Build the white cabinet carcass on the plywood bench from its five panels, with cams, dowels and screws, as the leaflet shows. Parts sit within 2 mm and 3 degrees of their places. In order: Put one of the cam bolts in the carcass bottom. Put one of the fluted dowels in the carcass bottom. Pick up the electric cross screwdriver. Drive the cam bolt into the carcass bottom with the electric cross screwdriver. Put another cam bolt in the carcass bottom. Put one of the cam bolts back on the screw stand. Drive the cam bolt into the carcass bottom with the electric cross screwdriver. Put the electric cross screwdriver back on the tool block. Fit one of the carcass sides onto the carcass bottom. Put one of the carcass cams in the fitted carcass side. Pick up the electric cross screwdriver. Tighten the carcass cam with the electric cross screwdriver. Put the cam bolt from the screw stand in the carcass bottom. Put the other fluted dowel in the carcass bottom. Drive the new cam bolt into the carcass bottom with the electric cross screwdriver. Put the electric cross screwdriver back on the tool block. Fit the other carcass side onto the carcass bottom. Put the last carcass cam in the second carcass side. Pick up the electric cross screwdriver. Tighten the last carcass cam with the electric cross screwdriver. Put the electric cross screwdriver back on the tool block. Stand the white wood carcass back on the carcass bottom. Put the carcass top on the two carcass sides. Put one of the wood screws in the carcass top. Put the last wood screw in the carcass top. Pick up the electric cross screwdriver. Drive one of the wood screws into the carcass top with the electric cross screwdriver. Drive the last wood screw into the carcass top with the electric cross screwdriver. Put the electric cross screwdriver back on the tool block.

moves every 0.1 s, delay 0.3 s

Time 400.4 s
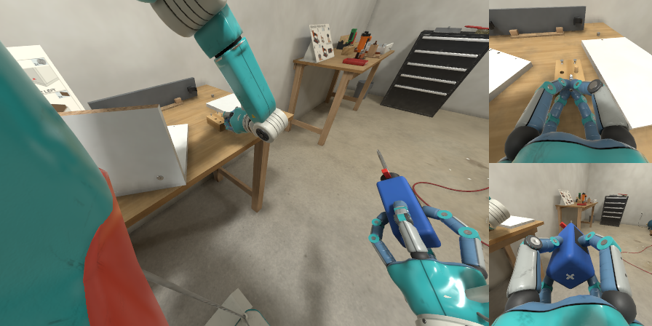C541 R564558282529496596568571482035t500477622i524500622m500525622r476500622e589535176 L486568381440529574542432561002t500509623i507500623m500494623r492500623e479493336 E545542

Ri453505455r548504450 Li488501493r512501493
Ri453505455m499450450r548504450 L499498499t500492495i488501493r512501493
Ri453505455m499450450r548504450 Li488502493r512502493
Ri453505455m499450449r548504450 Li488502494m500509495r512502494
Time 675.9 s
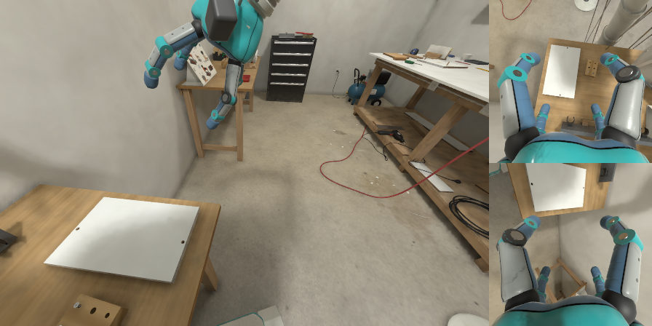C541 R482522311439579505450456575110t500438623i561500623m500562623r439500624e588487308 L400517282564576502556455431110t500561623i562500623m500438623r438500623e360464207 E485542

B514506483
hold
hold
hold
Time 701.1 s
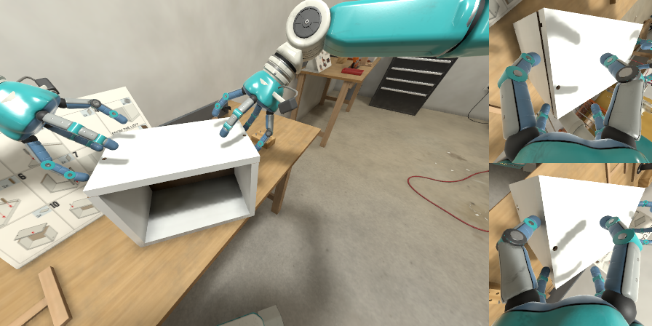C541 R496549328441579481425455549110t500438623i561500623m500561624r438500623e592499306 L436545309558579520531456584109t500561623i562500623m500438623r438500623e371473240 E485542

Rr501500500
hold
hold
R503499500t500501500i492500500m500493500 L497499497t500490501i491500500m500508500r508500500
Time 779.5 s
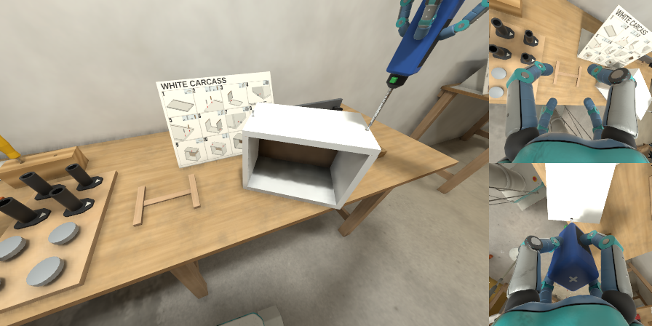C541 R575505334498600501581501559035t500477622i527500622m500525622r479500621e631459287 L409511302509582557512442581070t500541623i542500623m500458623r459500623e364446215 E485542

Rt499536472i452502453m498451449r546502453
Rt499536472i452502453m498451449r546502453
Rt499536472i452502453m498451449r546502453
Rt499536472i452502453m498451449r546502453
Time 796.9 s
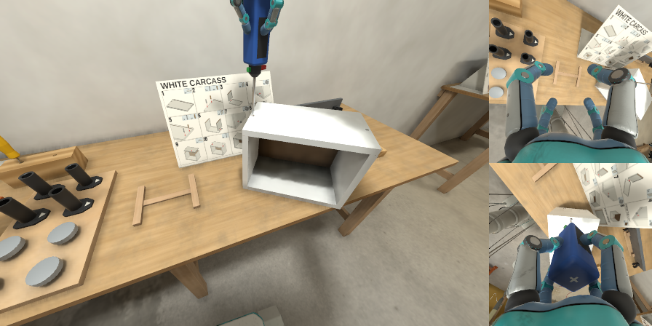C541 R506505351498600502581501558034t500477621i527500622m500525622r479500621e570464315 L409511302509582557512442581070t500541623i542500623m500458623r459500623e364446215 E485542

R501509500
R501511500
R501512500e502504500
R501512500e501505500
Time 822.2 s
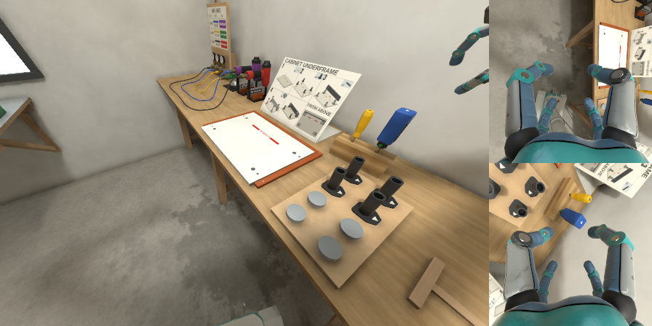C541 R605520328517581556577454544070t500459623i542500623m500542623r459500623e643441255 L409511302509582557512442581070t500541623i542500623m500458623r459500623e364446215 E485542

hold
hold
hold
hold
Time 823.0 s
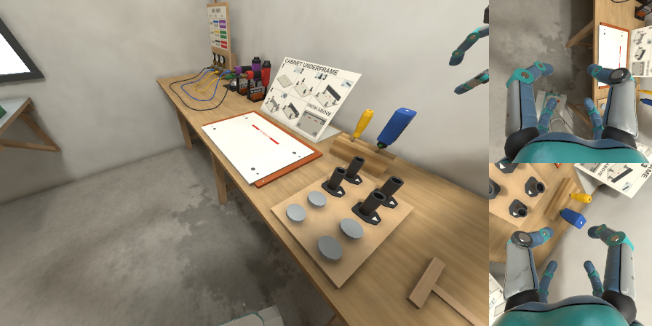C541 R605520328517581556577454544070t500459623i542500623m500542623r459500623e643441255 L409511302509582557512442581070t500541623i542500623m500458623r459500623e364446215 E485542

hold
hold
hold
hold
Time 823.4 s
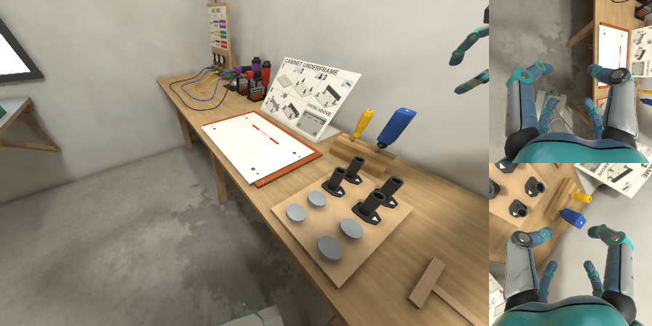C541 R605520328517581556577454544070t500459623i542500623m500542623r459500623e643441255 L409511302509582557512442581070t500541623i542500623m500458623r459500623e364446215 E485542

done
